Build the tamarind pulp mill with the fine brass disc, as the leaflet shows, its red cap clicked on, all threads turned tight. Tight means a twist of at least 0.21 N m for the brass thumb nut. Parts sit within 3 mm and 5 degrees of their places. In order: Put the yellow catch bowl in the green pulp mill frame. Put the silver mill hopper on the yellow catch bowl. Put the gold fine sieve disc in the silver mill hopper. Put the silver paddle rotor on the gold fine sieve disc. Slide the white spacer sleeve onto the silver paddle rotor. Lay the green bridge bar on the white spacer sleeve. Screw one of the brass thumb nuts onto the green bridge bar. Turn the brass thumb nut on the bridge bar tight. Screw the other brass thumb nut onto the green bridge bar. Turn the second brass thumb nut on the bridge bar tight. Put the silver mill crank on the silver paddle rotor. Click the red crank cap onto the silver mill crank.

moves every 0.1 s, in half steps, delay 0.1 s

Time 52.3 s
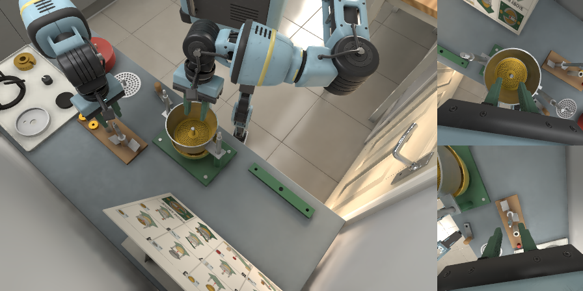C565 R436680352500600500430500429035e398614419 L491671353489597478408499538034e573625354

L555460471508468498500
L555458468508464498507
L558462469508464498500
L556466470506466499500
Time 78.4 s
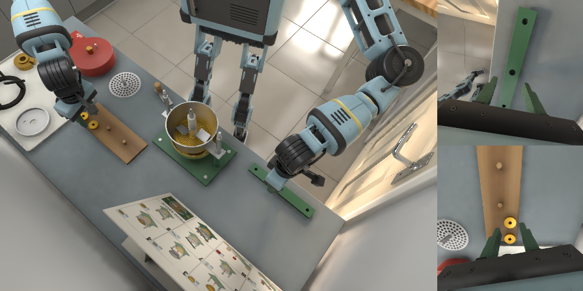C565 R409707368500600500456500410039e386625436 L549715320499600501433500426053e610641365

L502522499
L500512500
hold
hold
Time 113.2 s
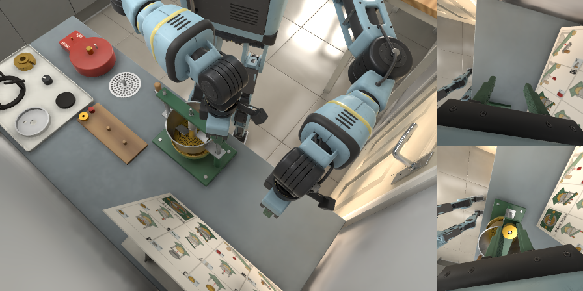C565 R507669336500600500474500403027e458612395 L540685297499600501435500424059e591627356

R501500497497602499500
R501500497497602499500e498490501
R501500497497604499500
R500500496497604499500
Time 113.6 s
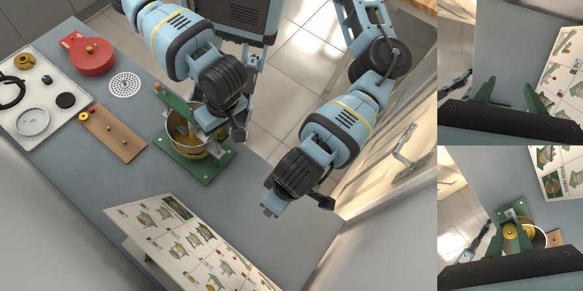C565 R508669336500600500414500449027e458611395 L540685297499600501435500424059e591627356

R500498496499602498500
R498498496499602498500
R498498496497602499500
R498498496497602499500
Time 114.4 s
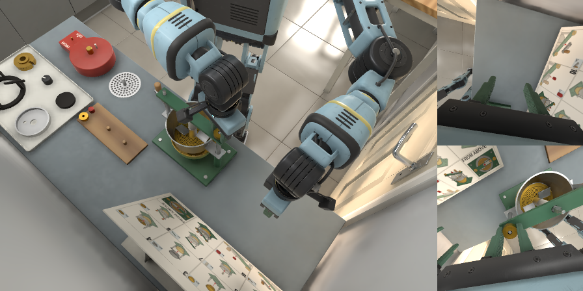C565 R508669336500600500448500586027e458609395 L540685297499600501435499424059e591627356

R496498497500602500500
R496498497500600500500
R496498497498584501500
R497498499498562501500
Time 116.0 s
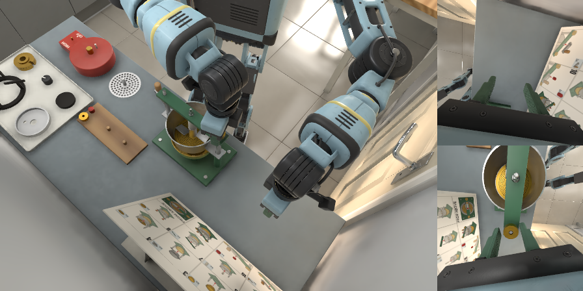C565 R507669336500600499533501594040e458608395 L540685297499600501435500424059e591627356

R500500500501400502500
R500500500501398502500
R502500499500398500500
R500500500500398500500
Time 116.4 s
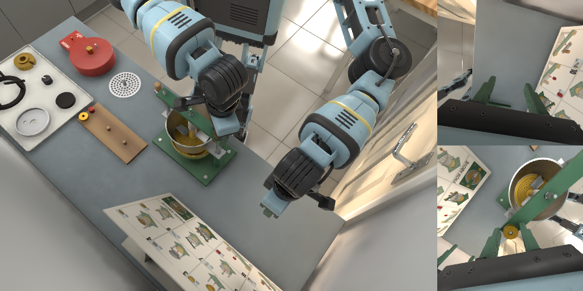C565 R508669336500600500461500592040e458609395 L540685297499600501435500424059e591627356

R500500500501398502500
R500500500501398502500
R500500500500398500500
R500500500500398500500
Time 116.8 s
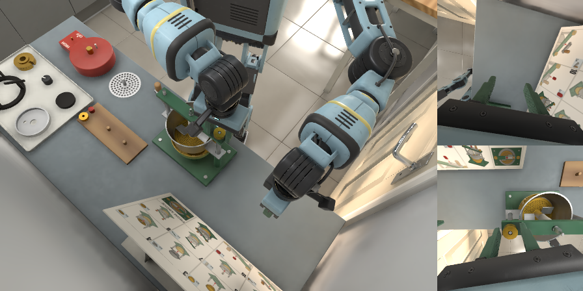C565 R508669336500600500407500538040e459610395 L540685297499600501435500424059e591627356

R500500500500398500500
R500500500500398500500
R500500500500398500500
R500500500500398500500
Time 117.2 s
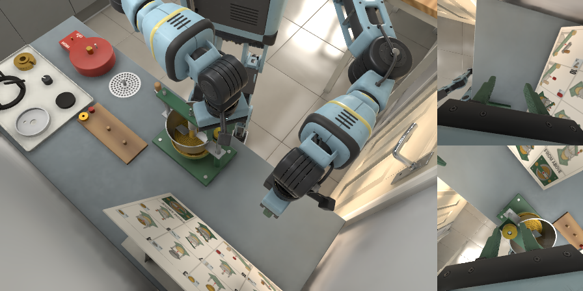C565 R508669336500600500408500462040e458611395 L540685297499600501435500424059e591627356

R500500500498398501500
R500500500498398501500
R500500500501398502500
R500500500501398502500
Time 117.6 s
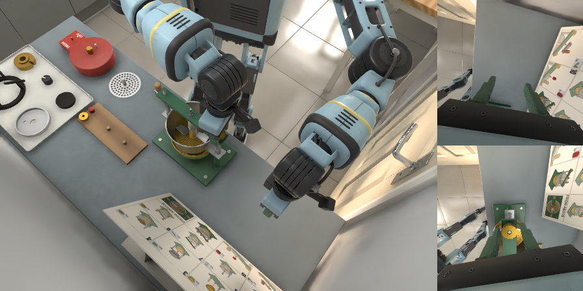C565 R507669336500600499461499408040e457611395 L540685297499600501435500424059e591627356

R502500499500398500500
R500500500500398500500
R498500501501398502500
R500500500501398502500
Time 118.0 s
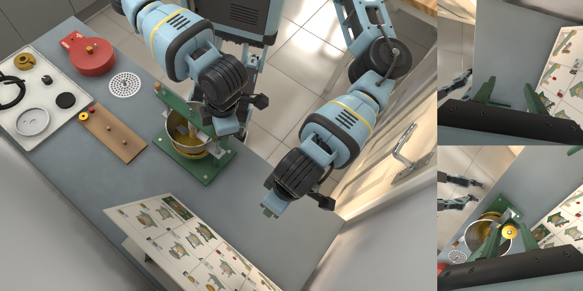C565 R508669336501600500537499407040e458612395 L540685297499600501435500424059e591627356

R500500500500398500500
R500500500500398500500
R500500500500398500500
R500500500501400502500
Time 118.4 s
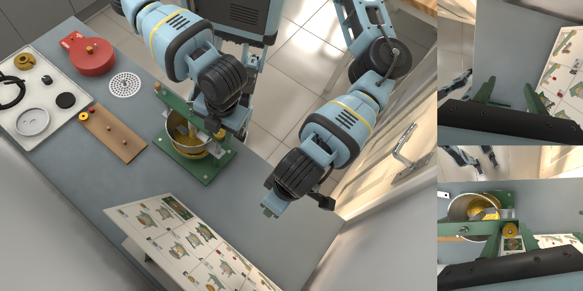C565 R507669336500600500592499460040e458612395 L540685297499600501435500424059e591627356

R500500500501416502500
R502500499500438500500
R500502500500468500500
R500502500500490500500
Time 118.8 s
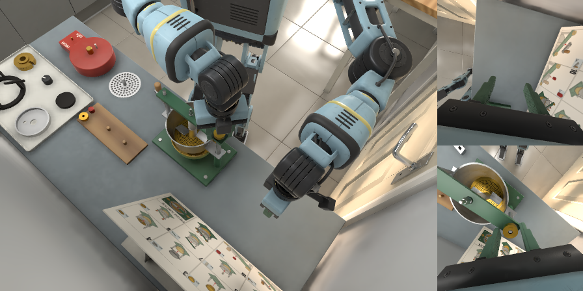C565 R508669336500600500598500522040e458612395 L540685297499600501435500424059e591627356

R500502500
hold
R500500500500500500460
hold
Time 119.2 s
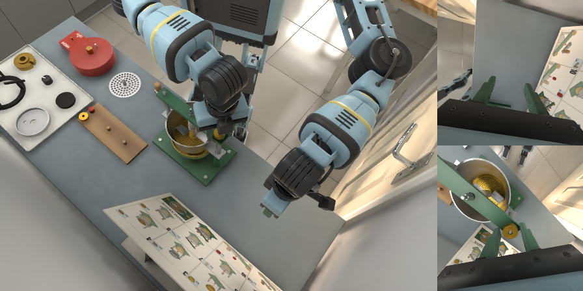C565 R508669336500600500596500526040e458612395 L540685297499600501435500424059e591627356

hold
hold
R498500501500506500500
R498500501500524500500
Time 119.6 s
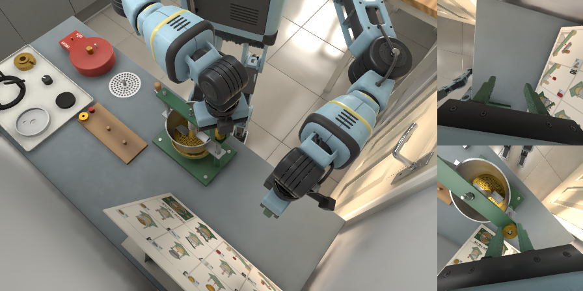C565 R508669336501600500597500526027e458613395 L540685297499600501435500424059e591627356

R498500501500548500500
R498500501500574500500
R498500501500594500500
R500500500500602500500
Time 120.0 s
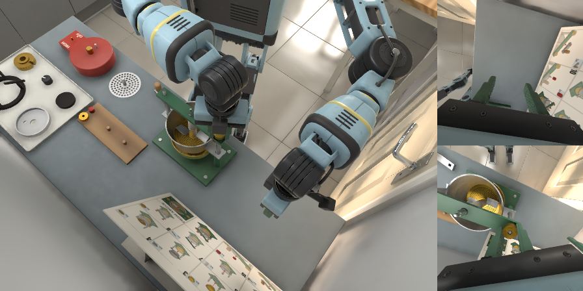C565 R508669336500600500599500483027e458612395 L540685297499600501435500424059e591627356

R500500500500602500500
R500500500499602498500
R500500500499602498500
R500500500499602498500
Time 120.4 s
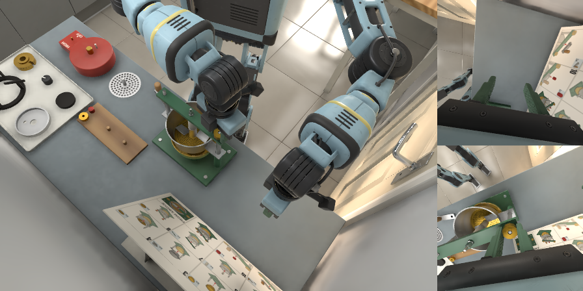C565 R508669336500600500558500418027e458612395 L540685297499600501435500424059e591627356

R500500500499602498500
R501500497499604498500
R501500497499604498500
R501500497497602499500
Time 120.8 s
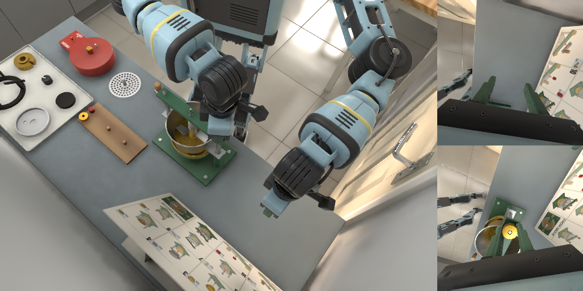C565 R507669336500600500483500401027e458612395 L540685298499600501435500424059e591627356

R501498497497602499500
R501498497499602498500
R501498497497602499500
R500498496497602499500
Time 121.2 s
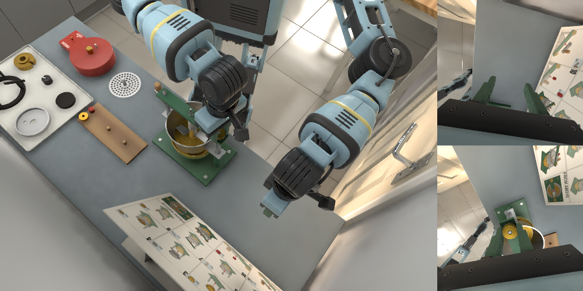C565 R508669336500600500419500441027e458612395 L540685297499600501435500424059e591627356

R500498496499602498500e500488500
R500498496499604498500
R500498496499604498500
R498498496499602498500
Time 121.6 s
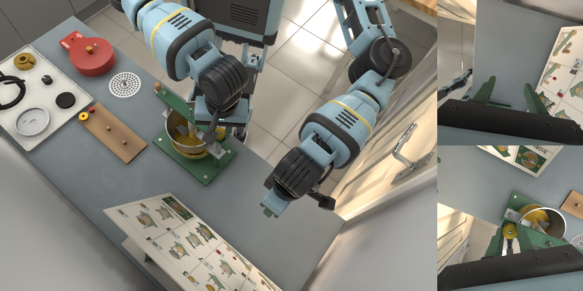C565 R508669336500600500401500516027e458610395 L540685298499600501435500424059e591627356

R498498496497602499500
R498498496497602499500
R498498496499602498500
R498498496499604498500
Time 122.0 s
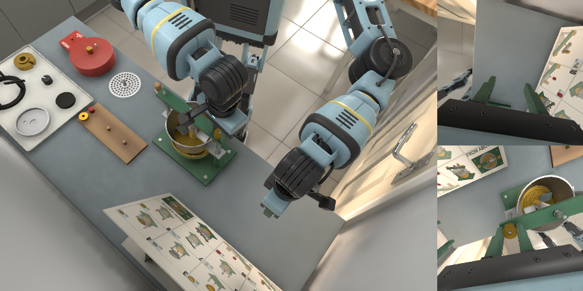C565 R508669336500600500440500580027e458609395 L540685297499600501435499424059e591627356

R498498496499604498500
R496498497500602500500
R496498497500600500500
R496498497500584500500
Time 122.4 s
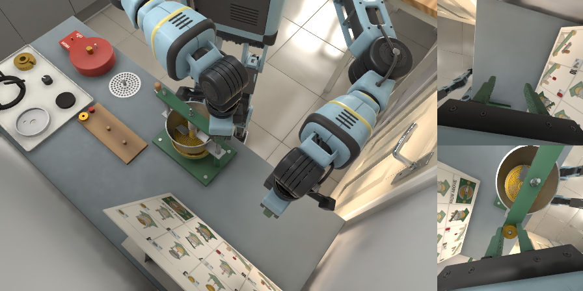C565 R508669336500600500514500599027e459608395 L540685297499600501435499424059e591627356

R497498499500562500500
R497498499498534501500
hold
hold
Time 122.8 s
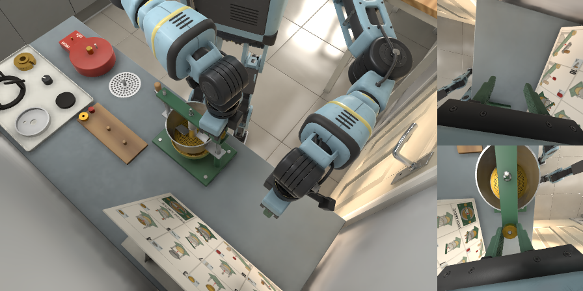C565 R508669336500600500550500587027e459608395 L540685297499600501435500424059e591627356

R497498499500500500513
hold
hold
hold
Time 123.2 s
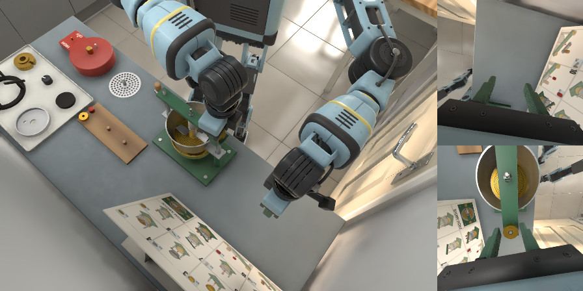C565 R507669336500600500550500586040e459608395 L540685297499600501435500424059e591627356

R500500500498496501500
R500500500498476501500
R500500500500452500500
R500500500500426500500
